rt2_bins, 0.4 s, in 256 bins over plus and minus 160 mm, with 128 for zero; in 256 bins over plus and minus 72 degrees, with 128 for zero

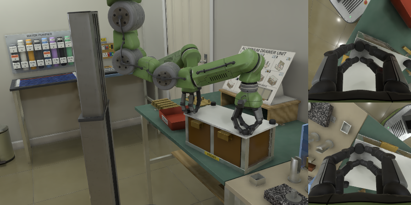R 504 -365 178, 0 0 -100, -79 61 0, 19, tips 18 -18 146, 18 18 146, -18 6 142, -18 -6 142. L 337 -113 178, 0 0 -100, 62 79 0, 20, tips 18 18 147, 18 -19 147, -18 -8 143, -18 8 143. Base. Camera 131 -1343 621, 3 95 -30, 100 -5 -6

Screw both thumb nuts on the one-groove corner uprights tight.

0 133 117 128 128 128 44 244 129 122 131 128 136 132 128 136 132 128 119 132 117 124 127 127 128 44 242 128 130 129 128 124 129 128 125 129 128 131 129 128 128 128
